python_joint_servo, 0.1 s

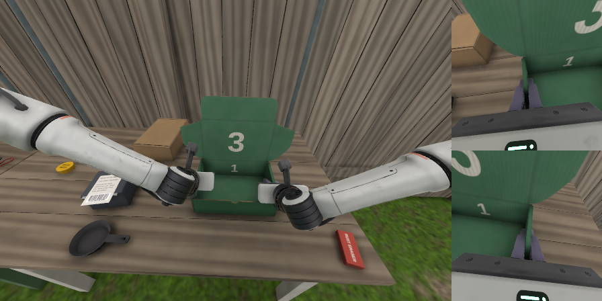R joints 101 33 -130 125 -158 73 -61, 525 -151 27, 78 -1 -62, -2 -100 -1, 9. L joints 111 22 -131 120 -139 64 -63, 530 103 44, 71 -1 -71, -2 -100 -1, 9. Torso joints 290. Base. Camera 156 1 471, 78 1 -62, 2 -100 0
right.servo_j([1.767, 0.583, -2.271, 2.190, -2.754, 1.266, -1.067])
right.gripper.move(0.009)
left.servo_j([1.944, 0.385, -2.285, 2.098, -2.425, 1.120, -1.093])
left.gripper.move(0.009)
torso.move(0.290)
base.move(0.000, 0.000, 0.000)

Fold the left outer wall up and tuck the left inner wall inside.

right.servo_j([1.762, 0.585, -2.282, 2.194, -2.784, 1.264, -1.067])
right.gripper.move(0.000)
left.servo_j([1.922, 0.383, -2.290, 2.096, -2.473, 1.139, -1.059])
left.gripper.move(0.000)
